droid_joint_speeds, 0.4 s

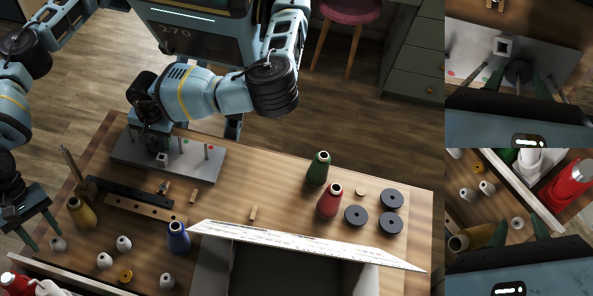R joints 112 17 -87 40 105 -62 -42, 739 -136 77, 25 43 -86, 86 -51 0, 48. L joints 128 10 -109 108 94 -70 97, 398 -12 50, -1 -1 -100, 2 -100 1, 57. Torso joints 385. Base. Camera 985 360 966, -56 -17 -81, -30 95 0

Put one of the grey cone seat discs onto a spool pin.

[0.00, 0.00, 0.00, 0.00, 0.00, 0.00, 0.00, 0.57, -0.03, 0.00, -0.02, 0.00, -0.04, 0.02, 0.01, 0.58, 0.000, 0.000, 0.000, 0.000]
